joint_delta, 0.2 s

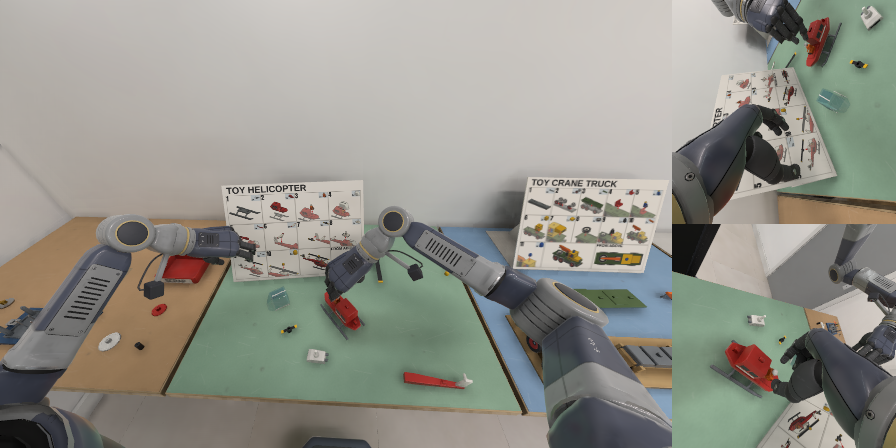R joints 26 70 -78 81 105 -78 -88, 448 9 94, 18 21 -96, -67 74 4, 17, tips 15 25 124, 15 69 126, 7 44 72, -10 40 65, -22 40 58. L joints 74 62 -66 100 86 -75 -66, 501 292 149, 43 8 -90, -28 96 -5, 57, tips 15 -11 124, 24 -83 125, 7 -83 126, -10 -40 66, -21 -39 60. Torso joints 531. Base. Camera 119 5 602, 76 4 -64, 5 -100 0

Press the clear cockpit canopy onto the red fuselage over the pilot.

R540520502546502514547501t500500500i500500500m500500501r500500500l501500501 L517466488532462531590501t500500500i500500500m500500500l500500500 T499 B500500500
